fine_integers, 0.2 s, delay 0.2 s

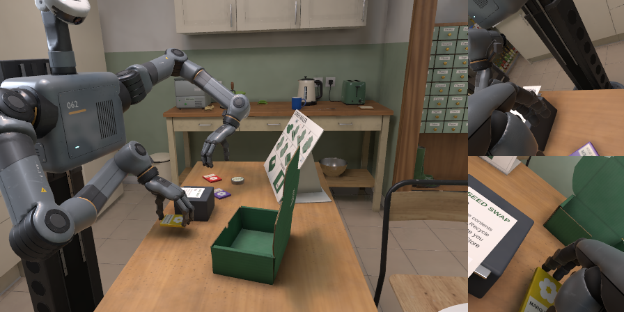R 324 57 49, 0 0 -100, 99 14 0, 74, tips 17 5 124, 28 97 126, 6 95 125, -17 91 121. L 339 355 138, 0 0 -100, 52 86 0, 75, tips 17 -1 123, 28 -93 125, 6 -93 125, -17 -93 121. Base. Camera 834 -729 522, -35 89 -30, 93 36 -3
32446,5730,4941,-20560,-23723,-11,7376,1712,542,12395,2811,9669,12594,560,9468,12461,-1655,9097,12081,33881,35511,13759,-8402,-30218,-6,7548,1654,-67,12336,2776,-9269,12483,560,-9259,12462,-1672,-9293,12094,0,0,0

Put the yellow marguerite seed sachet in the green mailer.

34961,5099,12594,-20648,-23634,-22,5826,1715,1058,12391,2814,9598,12591,560,8971,12460,-1660,8960,12078,33898,35512,13784,-8404,-30220,-5,7525,1676,-92,12329,2826,-9282,12483,560,-9277,12463,-1625,-9272,12081,-1,0,4
